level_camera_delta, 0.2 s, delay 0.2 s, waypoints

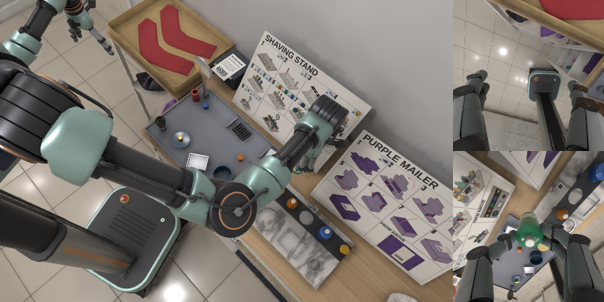R 219 829 356, -1 100 -1, -15 -1 -99, 33, tips 0 -25 145, 12 25 146, -12 25 146. L -477 843 804, 0 100 0, 88 0 -47, 126, tips 0 75 145, 12 -74 147, -12 -74 147. Base. Camera 1032, 0 91 41, 100 0 0

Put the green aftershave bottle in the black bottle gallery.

R525507382499512500486t500526489i500478492m500480493 L499500500500500500500 B500499500
